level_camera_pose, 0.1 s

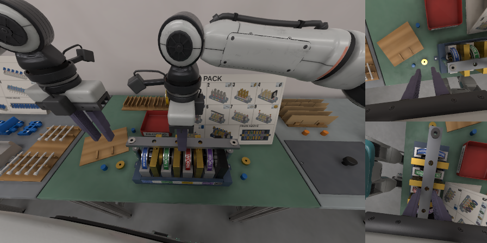R -1 304 212, 0 100 0, 3 0 100, 32. L -235 289 220, 0 100 0, 100 0 -2, 30. Base. Head 10 46. Camera 477, 0 72 70, 100 0 0
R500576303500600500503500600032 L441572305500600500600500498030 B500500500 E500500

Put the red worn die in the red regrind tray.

R502572303500600500503500600000
